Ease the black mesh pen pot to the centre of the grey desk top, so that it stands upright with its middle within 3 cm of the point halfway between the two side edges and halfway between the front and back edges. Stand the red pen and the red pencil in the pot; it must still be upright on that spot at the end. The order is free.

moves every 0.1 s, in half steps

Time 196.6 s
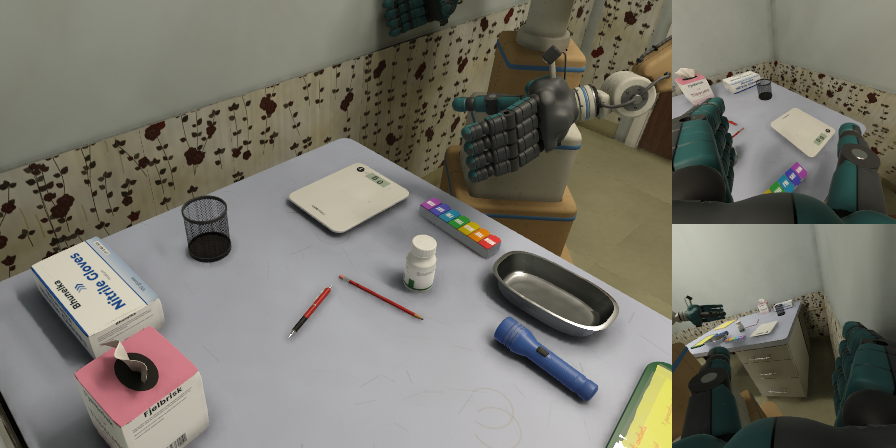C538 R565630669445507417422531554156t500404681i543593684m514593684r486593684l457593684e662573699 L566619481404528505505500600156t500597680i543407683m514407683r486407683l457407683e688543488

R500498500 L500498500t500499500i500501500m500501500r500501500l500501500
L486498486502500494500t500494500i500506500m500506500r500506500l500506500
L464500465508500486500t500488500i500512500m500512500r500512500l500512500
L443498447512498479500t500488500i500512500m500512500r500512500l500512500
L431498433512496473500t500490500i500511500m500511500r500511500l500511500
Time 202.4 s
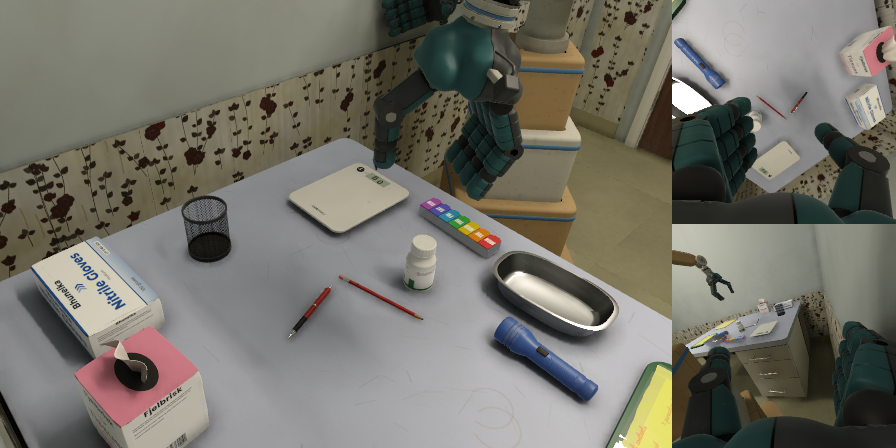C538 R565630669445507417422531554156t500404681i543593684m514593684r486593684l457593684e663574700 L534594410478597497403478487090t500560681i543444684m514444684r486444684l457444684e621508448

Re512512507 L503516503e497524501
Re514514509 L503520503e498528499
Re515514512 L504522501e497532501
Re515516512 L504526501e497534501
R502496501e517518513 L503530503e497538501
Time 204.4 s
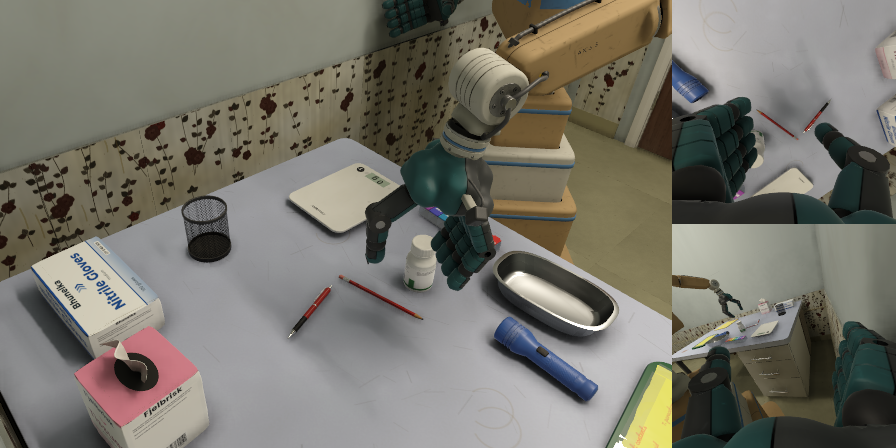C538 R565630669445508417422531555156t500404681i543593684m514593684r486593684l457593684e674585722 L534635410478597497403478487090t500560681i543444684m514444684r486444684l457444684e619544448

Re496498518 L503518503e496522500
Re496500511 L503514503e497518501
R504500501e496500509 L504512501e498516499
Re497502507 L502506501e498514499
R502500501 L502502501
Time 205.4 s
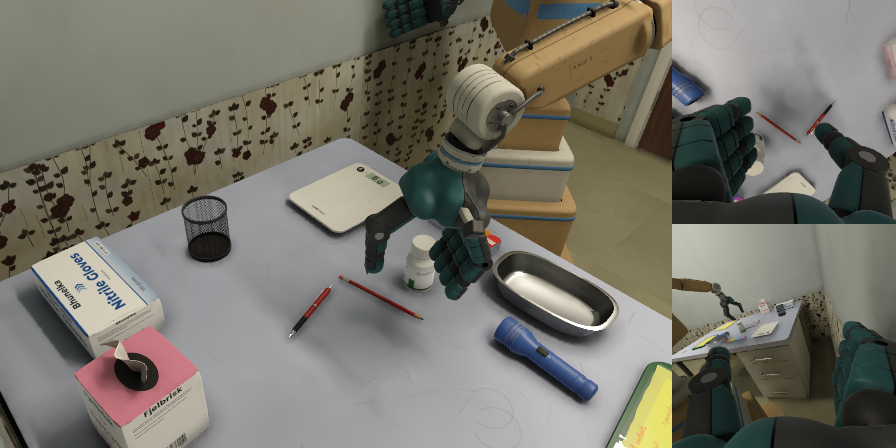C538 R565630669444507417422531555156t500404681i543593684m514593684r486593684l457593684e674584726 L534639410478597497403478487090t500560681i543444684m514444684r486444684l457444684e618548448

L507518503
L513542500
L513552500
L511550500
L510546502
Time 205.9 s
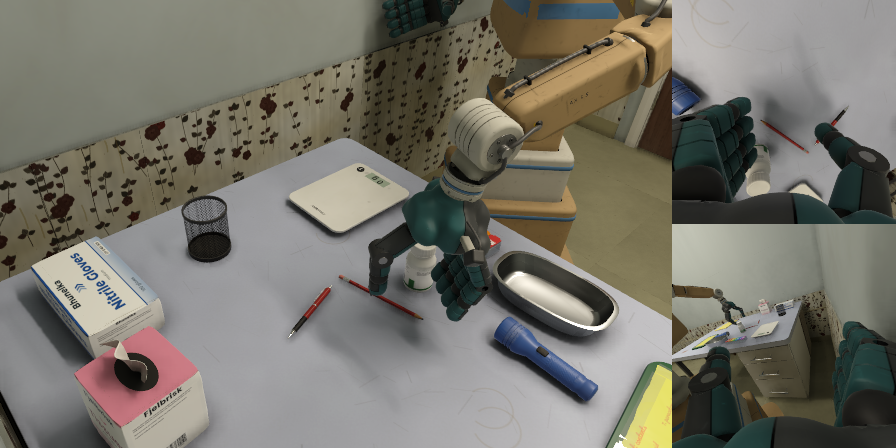C538 R565630669444507417422531555156t500404681i543593684m514593684r486593684l457593684e674584726 L536652410478597497403477487090t500560681i543444684m514444684r486444684l457444684e620559448

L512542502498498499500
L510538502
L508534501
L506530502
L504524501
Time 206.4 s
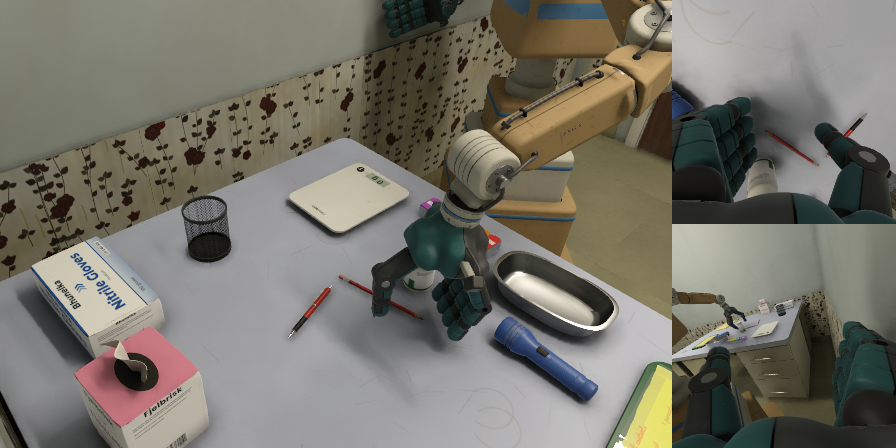C538 R565630669444507417422531555156t500404681i543593684m514593684r486593684l457593684e674584726 L538662410478597497404478486090t500560681i543444684m514444684r486444684l457444684e620569450

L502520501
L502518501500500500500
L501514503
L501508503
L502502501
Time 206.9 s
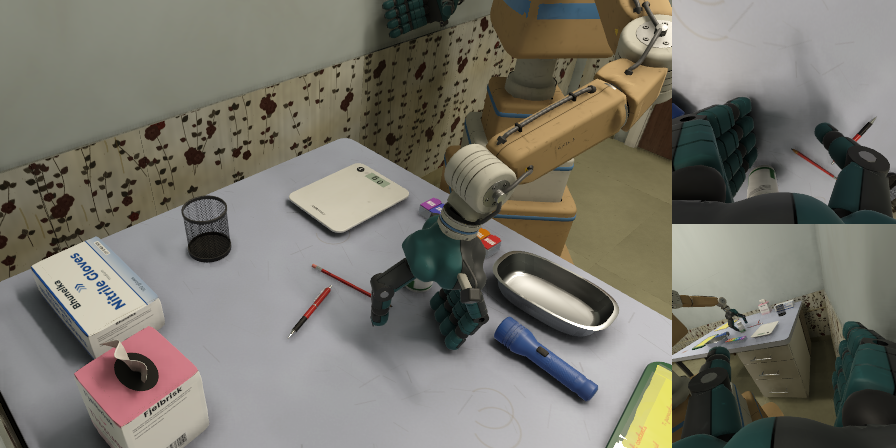C538 R565630669444507417422531555156t500404681i543593684m514593684r486593684l457593684e674584726 L538667410478598497403478486090t500560681i543444684m514444684r486444684l457444684e619575452

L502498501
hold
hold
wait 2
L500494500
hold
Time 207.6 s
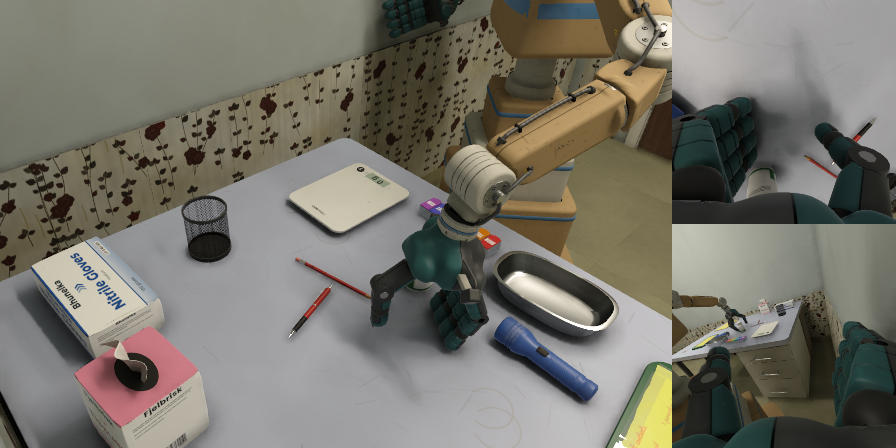C538 R565630669444507417422531555156t500404681i543593684m514593684r486593684l457593684e674584726 L537667409478597497404478486090t500560681i543444684m514444684r486444684l457444684e619575452

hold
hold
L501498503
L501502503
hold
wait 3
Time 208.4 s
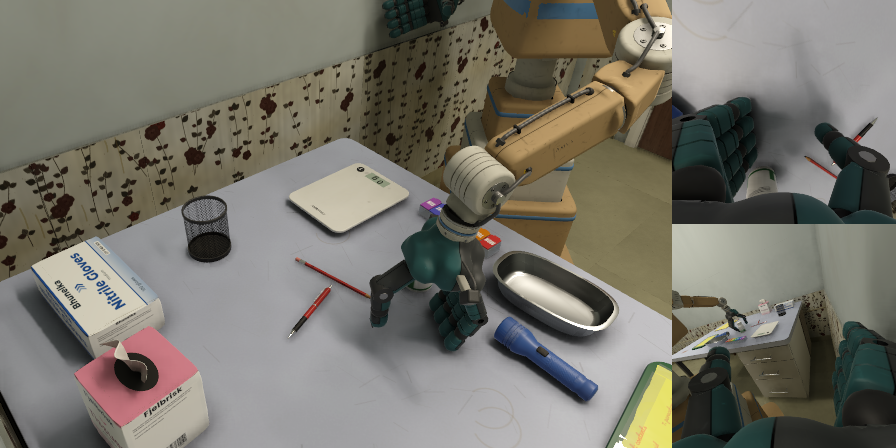C538 R565630669444507417422531555156t500404681i543593684m514593684r486593684l457593684e674584726 L537668410478598497403478486090t500560681i543444684m514444684r486444684l457444684e619576452

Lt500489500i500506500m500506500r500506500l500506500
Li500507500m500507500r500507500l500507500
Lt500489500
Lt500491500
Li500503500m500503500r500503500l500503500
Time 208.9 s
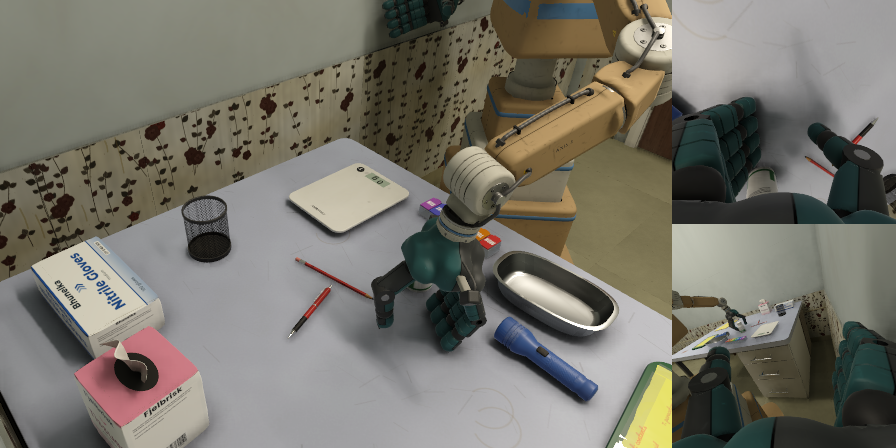C538 R565630669444507417422531555156t500404681i543593684m514593684r486593684l457593684e674584726 L537668410478598497403478486072t500548681i543450684m514450684r486450684l457450684e619576452

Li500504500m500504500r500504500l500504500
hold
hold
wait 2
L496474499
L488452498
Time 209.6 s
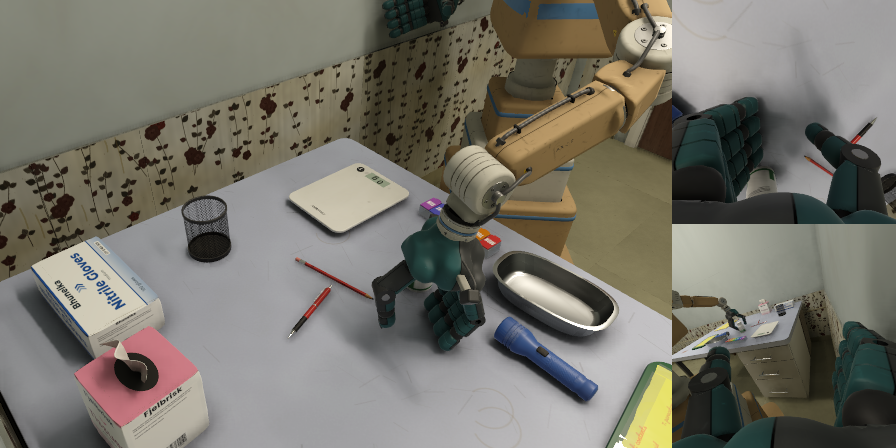C538 R565630669444507417422531555156t500404681i543593684m514593684r486593684l457593684e674584726 L537666409478597497404478486066t500546681i543454684m514454684r486454684l457454684e619574452

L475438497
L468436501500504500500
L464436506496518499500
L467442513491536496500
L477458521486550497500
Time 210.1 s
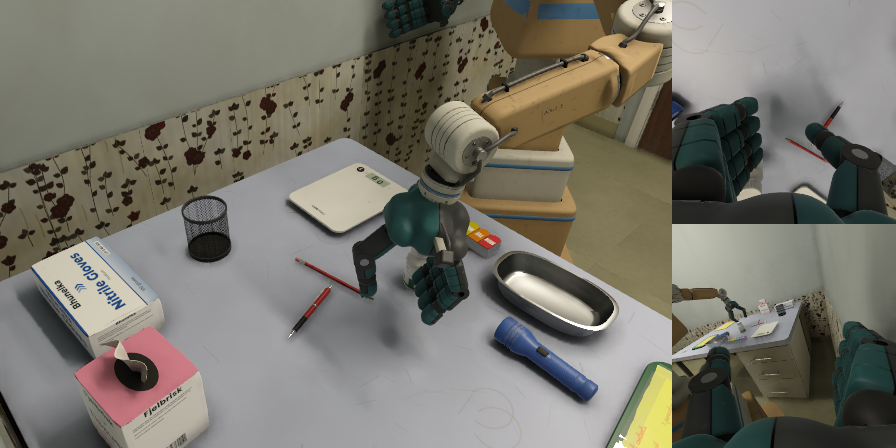C538 R565630669444507417422531555156t500404681i543593684m514593684r486593684l457593684e674584726 L528650410479598496402479501066t500546681i543454684m514454684r486454684l457454684e614567450

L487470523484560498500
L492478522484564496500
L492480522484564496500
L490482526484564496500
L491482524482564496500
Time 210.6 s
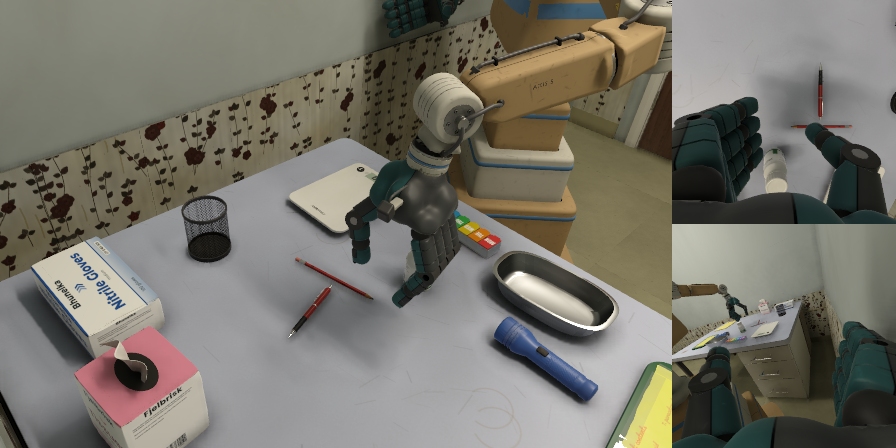C538 R565630669444507417422531555156t500404681i543593684m514593684r486593684l457593684e674584726 L525645416479597493421487559066t500546681i543454684m514454684r486454684l457454684e615562449

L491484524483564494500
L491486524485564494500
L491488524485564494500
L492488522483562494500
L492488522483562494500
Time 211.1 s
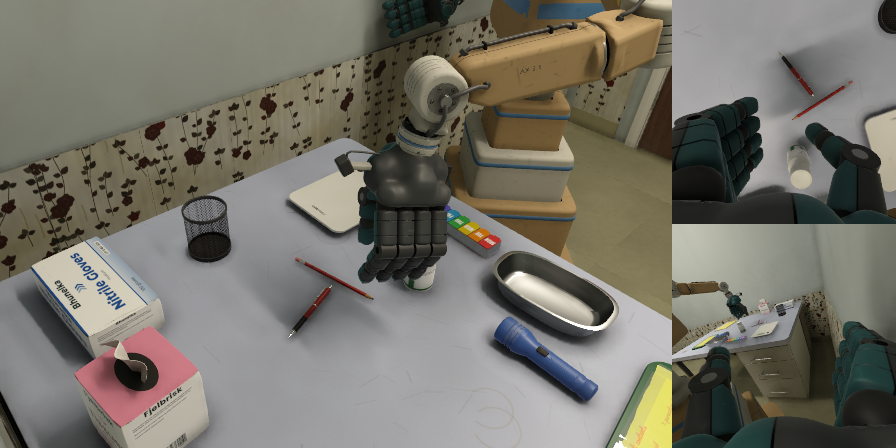C538 R565630669444507417422531555156t500404681i543593684m514593684r486593684l457593684e674584726 L522642422479597490470503595066t500546681i543454684m514454684r486454684l457454684e614560449

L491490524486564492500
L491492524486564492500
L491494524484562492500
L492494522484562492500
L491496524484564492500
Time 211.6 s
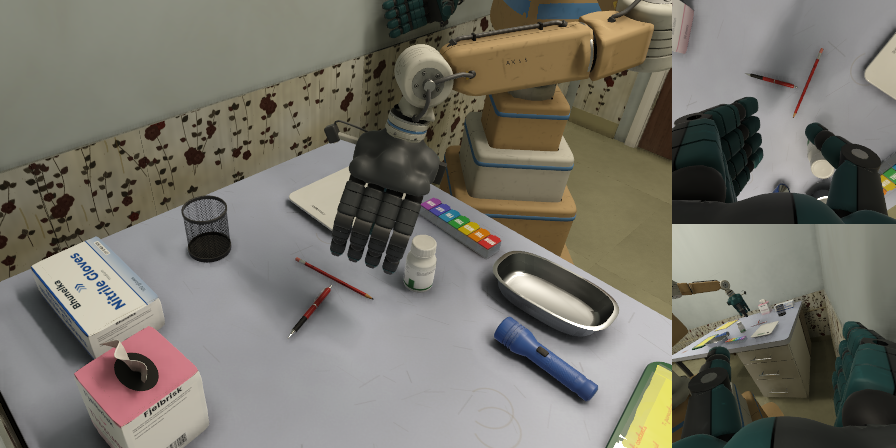C538 R565630669444507417422531555156t500404681i543593684m514593684r486593684l457593684e674584726 L519641429479597488532518593066t500546681i543454684m514454684r486454684l457454684e613562449

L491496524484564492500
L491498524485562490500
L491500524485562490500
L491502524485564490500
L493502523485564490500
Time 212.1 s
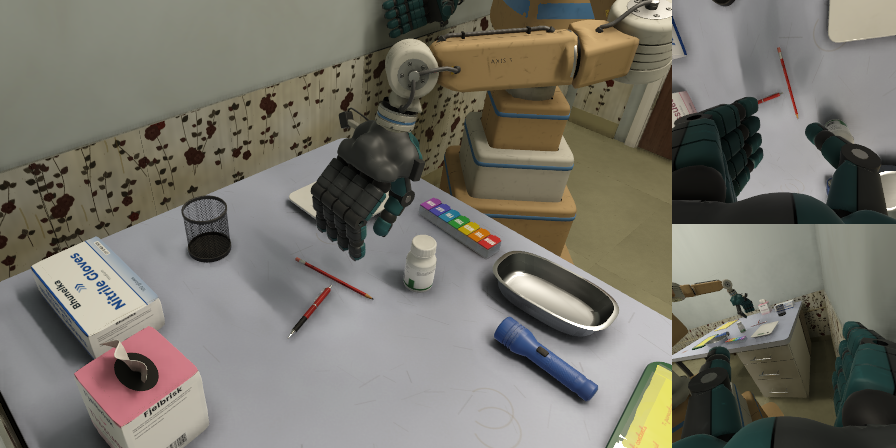C538 R565630669444507417422531555156t500404681i543593684m514593684r486593684l457593684e674583726 L516642435479597486581525553066t500546681i543454684m514454684r486454684l457454684e612567450

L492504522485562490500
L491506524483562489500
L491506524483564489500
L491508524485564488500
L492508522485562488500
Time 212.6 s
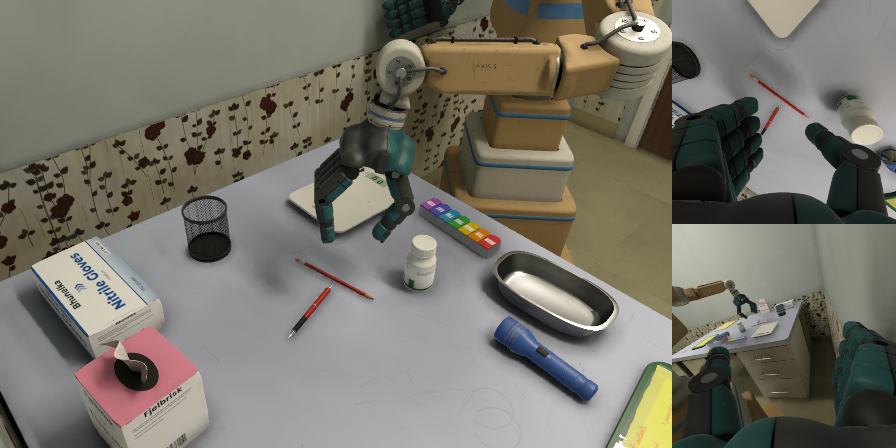C538 R565630669444507417422531555156t500404681i543593684m514593684r486593684l457593684e674583726 L513644441479596483598520492066t500546681i543454684m514454684r486454684l457454684e609575452

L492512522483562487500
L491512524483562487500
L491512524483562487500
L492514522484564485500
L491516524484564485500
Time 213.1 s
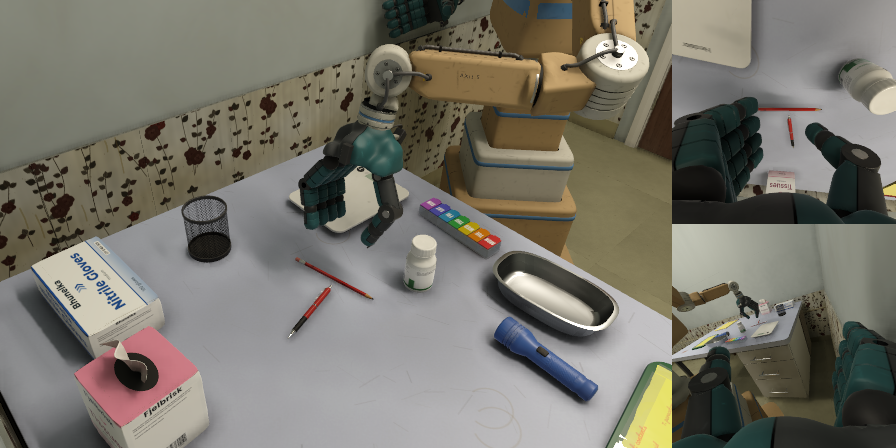C538 R565630669444507417422531555156t500404681i543593684m514593684r486593684l457593684e674583726 L510649447480596480576502435066t500546681i543454684m514454684r486454684l457454684e606585457

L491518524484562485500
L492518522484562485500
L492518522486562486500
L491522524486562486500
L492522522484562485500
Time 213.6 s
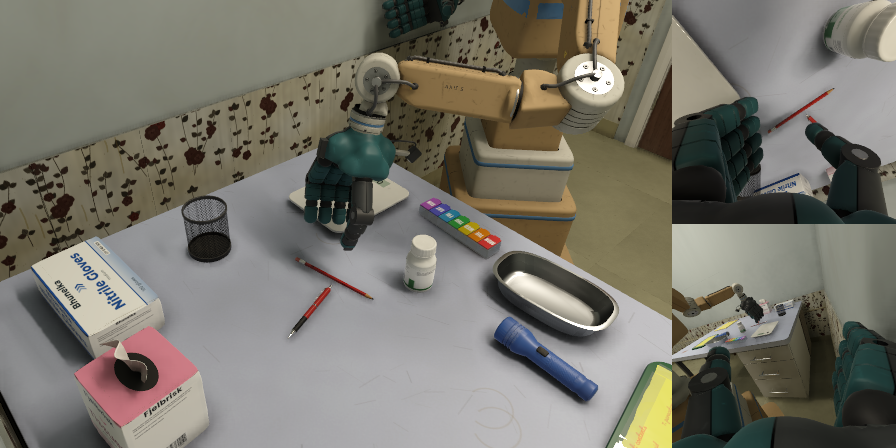C538 R565630669444507417422531555156t500404681i543593684m514593684r486593684l457593684e674583726 L507655454480596478524483405066t500546681i543454684m514454684r486454684l457454684e603595463

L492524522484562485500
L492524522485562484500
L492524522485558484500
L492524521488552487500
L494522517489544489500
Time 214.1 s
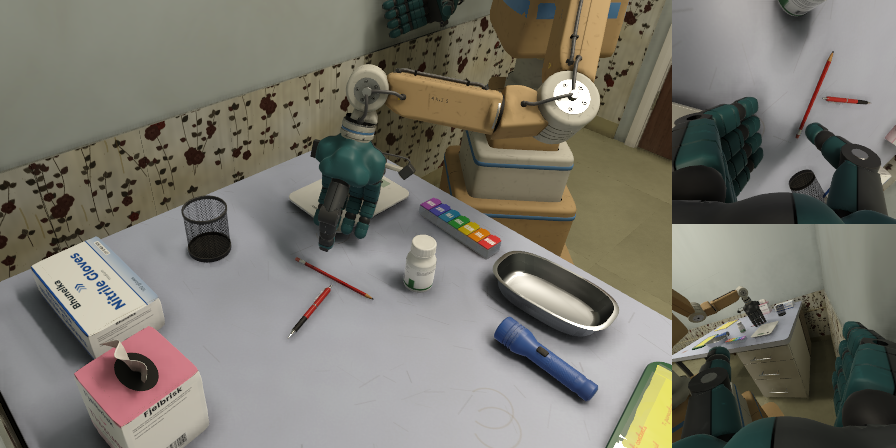C538 R565630669444507417422531555156t500404681i543593684m514593684r486593684l457593684e674583726 L504663460481595475466470411066t500546681i543454684m514454684r486454684l457454684e600605471

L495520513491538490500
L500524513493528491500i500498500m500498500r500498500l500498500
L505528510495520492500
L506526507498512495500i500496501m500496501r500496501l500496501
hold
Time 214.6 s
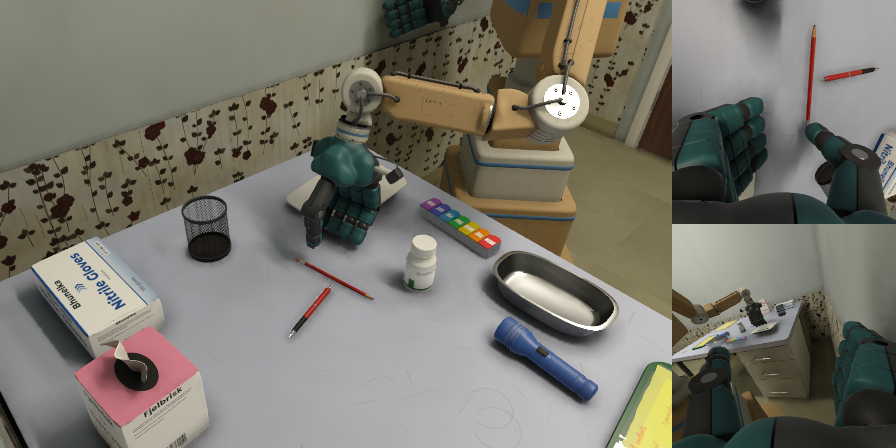C538 R565630670444507417422531555156t500404681i543593684m514593684r486593684l457593684e674584726 L502665462480594474443467425058t500546681i543462682m514462682r486462682l457462682e598608474

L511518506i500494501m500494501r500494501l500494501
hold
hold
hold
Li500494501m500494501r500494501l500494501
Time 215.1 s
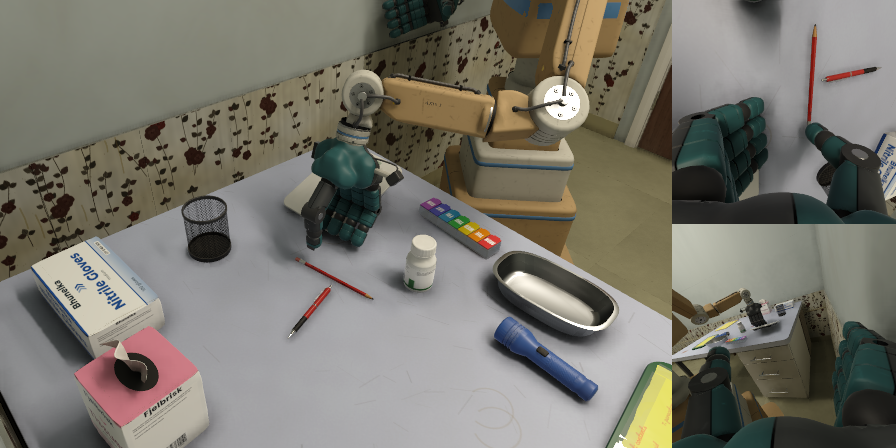C538 R565630669444507417422531555156t500404681i543593684m514593684r486593684l457593684e674584726 L502665462480594474443467425058t500546681i543462682m514462682r486462682l457462682e598608474

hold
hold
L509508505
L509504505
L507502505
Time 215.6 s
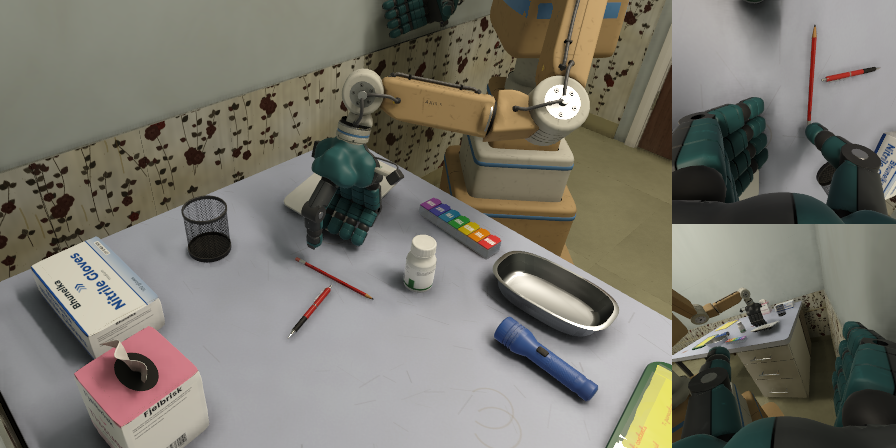C538 R565630670444507417422531555156t500404681i543593684m514593684r486593684l457593684e674584726 L503665462480595474443467425058t500546681i543462682m514462682r486462682l457462682e598608474

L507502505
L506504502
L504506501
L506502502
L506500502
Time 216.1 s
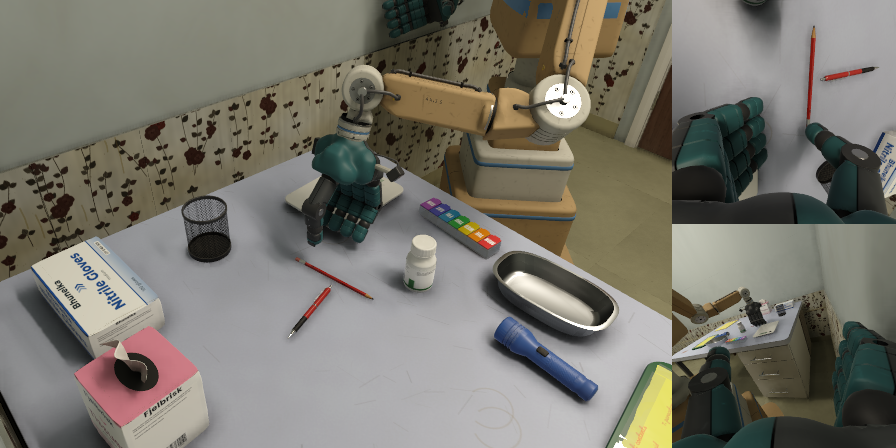C538 R565630669444507417422531555156t500404681i543593684m514593684r486593684l457593684e674584726 L503663462480595474443468425059t500546681i543461683m514461683r486461683l457461683e598607473

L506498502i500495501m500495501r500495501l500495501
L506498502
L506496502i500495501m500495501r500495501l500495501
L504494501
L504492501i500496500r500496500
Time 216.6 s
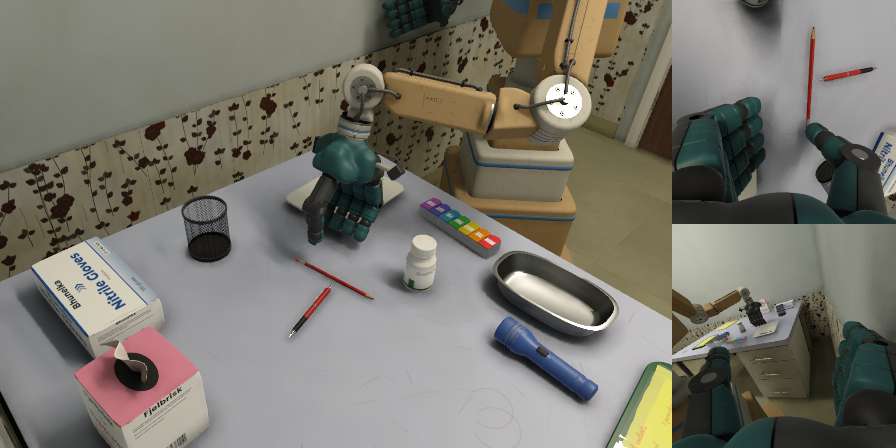C538 R565630669444507417422531555156t500404681i543593684m514593684r486593684l457593684e674583726 L503663462481595474443467425063t500546681i543457684m514457684r486457684l457457684e598607473

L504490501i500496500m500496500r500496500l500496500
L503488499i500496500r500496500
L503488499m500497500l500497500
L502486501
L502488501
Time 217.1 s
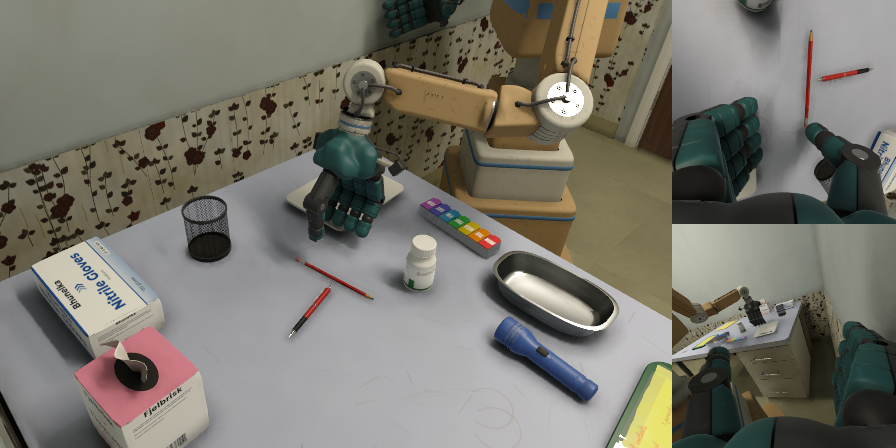C538 R565630669444507417422531555156t500404681i543593684m514593684r486593684l457593684e674583726 L503660462481595474443468425067t500546681i543453684m514453684r486453684l457453684e598606472

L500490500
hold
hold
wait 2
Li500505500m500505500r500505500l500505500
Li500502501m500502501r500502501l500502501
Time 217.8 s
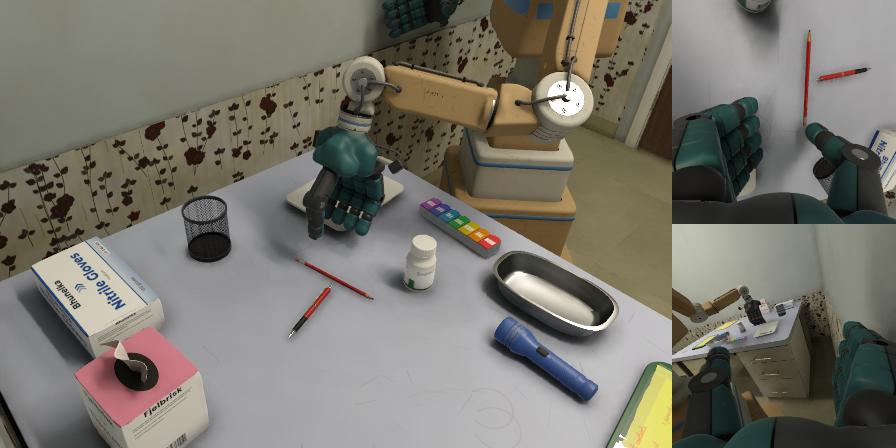C538 R565630669444507417422531555156t500404681i543593684m514593684r486593684l457593684e674583726 L503660462481595474443468424065t500546681i543455684m514455684r486455684l457455684e598605472

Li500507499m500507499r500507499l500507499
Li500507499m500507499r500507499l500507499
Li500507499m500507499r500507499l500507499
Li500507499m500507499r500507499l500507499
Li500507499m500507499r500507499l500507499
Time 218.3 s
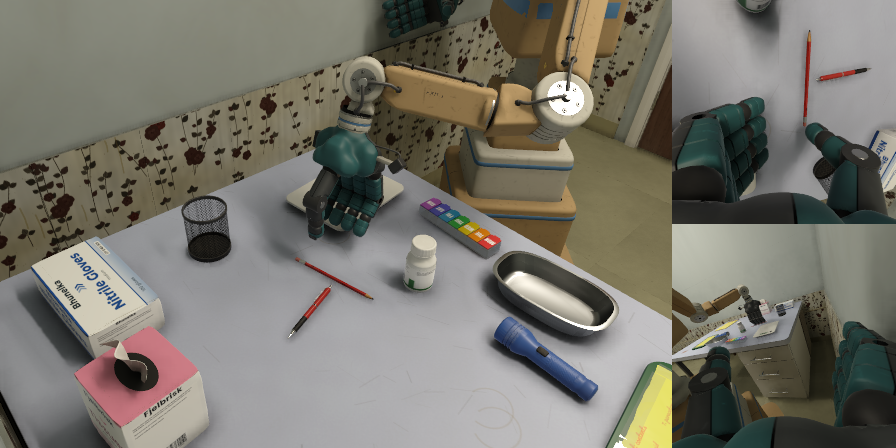C538 R565630669444507417422531555156t500404681i543593684m514593684r486593684l457593684e674583726 L503660462481595474443468424056t500546681i543464683m514464683r486464683l457464683e598605472

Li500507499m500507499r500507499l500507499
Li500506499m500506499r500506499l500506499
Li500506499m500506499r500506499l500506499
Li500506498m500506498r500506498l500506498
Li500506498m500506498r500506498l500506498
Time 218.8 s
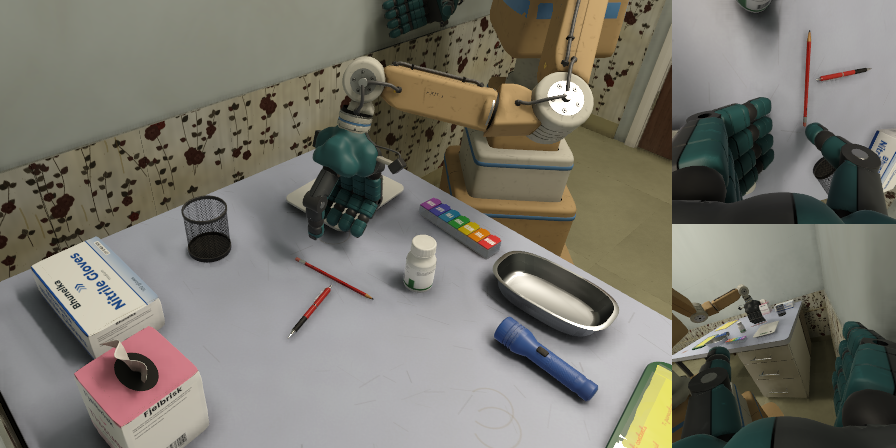C538 R565630669444507417422531555156t500404681i543593684m514593684r486593684l457593684e674583726 L503660462481595474443468424047t500546681i543473681m514473681r486473681l457473681e598605472

Li500502501m500502501r500502501l500502501
Li500506498m500506498r500506498l500506498
Li500506498m500506498r500506498l500506498
Li500506498m500506498r500506498l500506498
Li500506498m500506498r500506498l500506498
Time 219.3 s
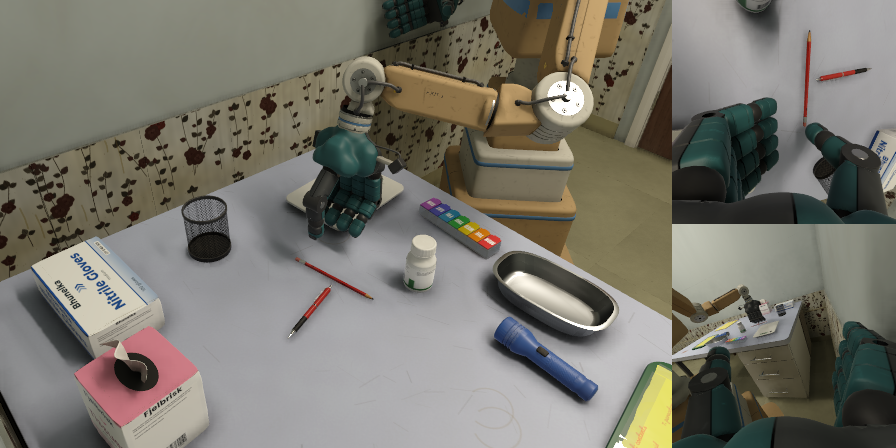C538 R565630669444507417422531555156t500404681i543593684m514593684r486593684l457593684e674583726 L503660462481595474443468424039t500546681i543481679m514481679r486481679l457481679e598605472

Li500506498m500506498r500506498l500506498
Li500506498m500506498r500506498l500506498
Li500506498m500506498r500506498l500506498
Li500506497m500506497r500506497l500506497
Li500506497m500506497r500506497l500506497
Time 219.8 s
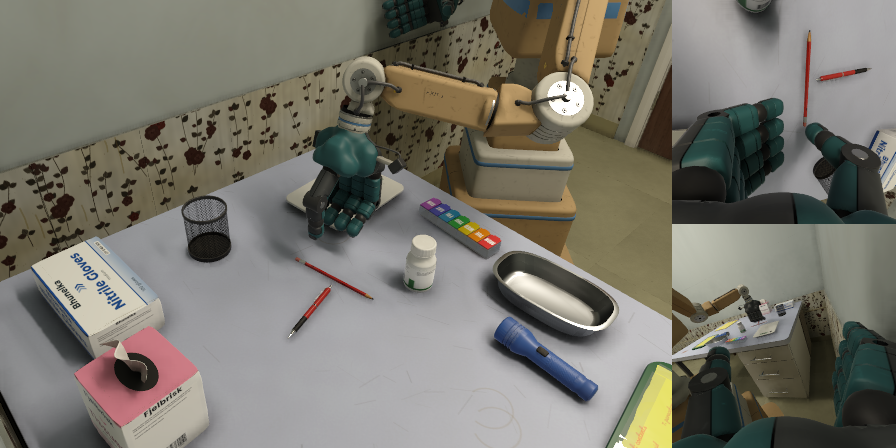C538 R565630669444507417422531555156t500404681i543593684m514593684r486593684l457593684e674583726 L503660462481595474443468424030t500546681i543490675m514490675r486490675l457490675e598605472

Li500506498m500506498r500506498l500506498
Li500505498m500505498r500505498l500505498
Li500504498m500504498r500504498l500504498
L501500498i500504498m500504498r500504498l500504498
L492516488i500504499m500504499r500504499l500504499
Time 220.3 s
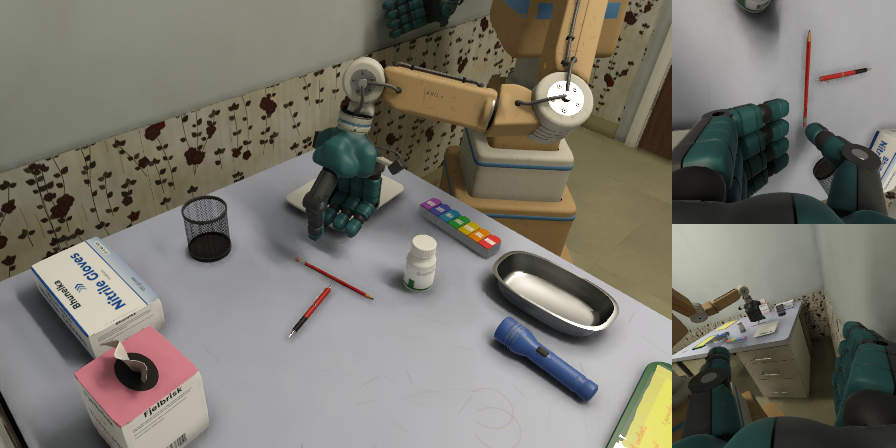C538 R565630669444507417422531555156t500404681i543593684m514593684r486593684l457593684e674583726 L503660462481595474443468425023t500546681i543497672m514497672r486497672l457497672e598605472

L481536476i500504499m500504499r500504499l500504499
L475548469i500504499m500504499r500504499l500504499
L476548467i500504499m500504499r500504499l500504499
L479542471497500503500i500504499m500504499r500504499l500504499
L483534472493500506500i500504498m500504498r500504498l500504498
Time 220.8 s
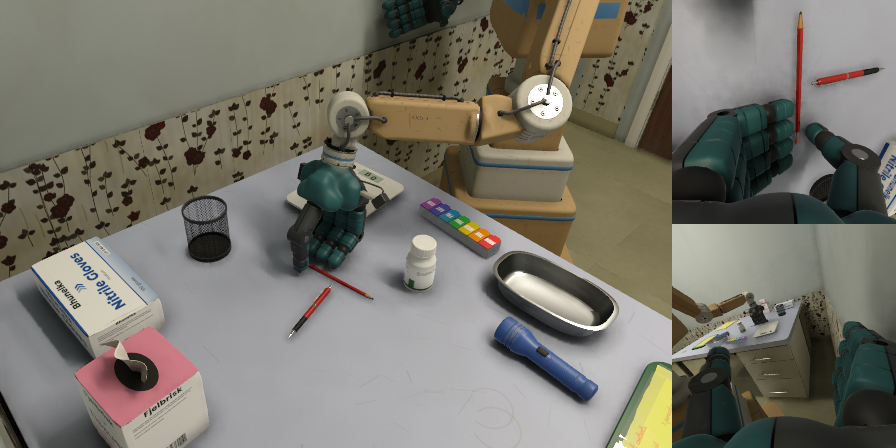C538 R565630669444507417422531555156t500404681i543593684m514593684r486593684l457593684e674583726 L496673453480594473443467425017t500546681i543503671m514503671r486503671l457503671e592608477

L489520483490500509500i500504498m500504498r500504498l500504498
L497508490486500510500i500504498m500504498r500504498l500504498
L500508494484500509500i500503499m500503499r500503499l500503499
L500506496486500510500i500503500m500503500r500503500l500503500
L500506496488500508500i500503500m500503500r500503500l500503500
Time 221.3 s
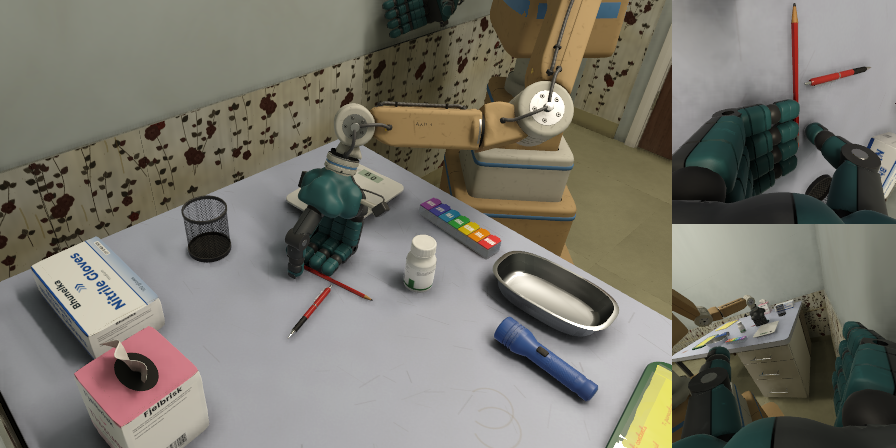C538 R565630670444507417422531555156t500404681i543593684m514593684r486593684l457593684e674583726 L494676451472588463447453429011t500546681i543509668m514509668r486509668l457509668e595612480

L500504496491500507500
L501504496492500504500i500500501m500500501r500500501l500500501
L501504496495500502500i500497501m500497501r500497501l500497501
L503502499
L504502500497498501500
